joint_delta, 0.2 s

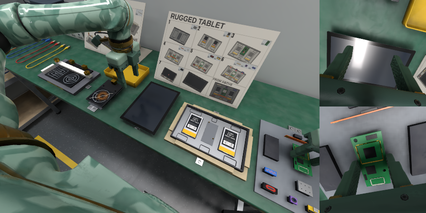R joints 80 58 -75 102 -137 107 9, 509 -315 828, 1 0 -100, 0 -100 0, 45. L joints 111 67 -95 116 131 -111 -5, 454 320 934, 0 0 -100, 100 1 0, 66. Torso joints 237. Base. Camera 175 36 1263, 53 29 -80, 49 -87 0

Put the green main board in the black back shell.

R500498500499500500501490
